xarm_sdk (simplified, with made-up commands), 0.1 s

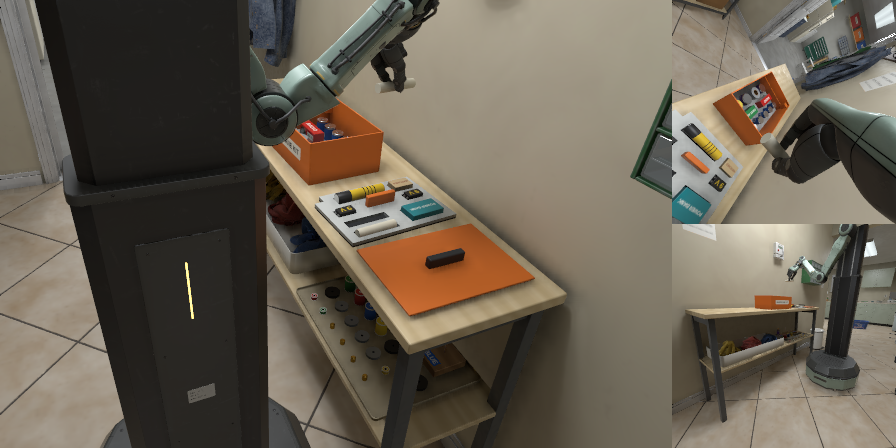R 168 -529 1110, 7 -42 -91, 99 16 0, 6, tips 19 39 149, 21 74 150, 8 54 76, -13 51 68. Base. Camera -793 79 1471, 74 -38 -55, -42 -91 6
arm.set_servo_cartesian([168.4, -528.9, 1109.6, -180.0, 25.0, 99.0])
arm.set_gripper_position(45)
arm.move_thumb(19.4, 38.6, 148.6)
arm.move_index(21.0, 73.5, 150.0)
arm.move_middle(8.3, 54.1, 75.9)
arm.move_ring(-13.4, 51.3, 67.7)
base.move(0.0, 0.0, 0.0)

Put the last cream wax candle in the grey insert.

arm.set_servo_cartesian([165.3, -526.3, 1103.0, -180.0, 25.1, 99.0])
arm.set_gripper_position(0)
arm.move_thumb(20.4, 52.6, 144.3)
arm.move_index(23.1, 60.0, 146.0)
arm.move_middle(8.3, 53.3, 76.4)
arm.move_ring(-13.3, 50.5, 68.2)
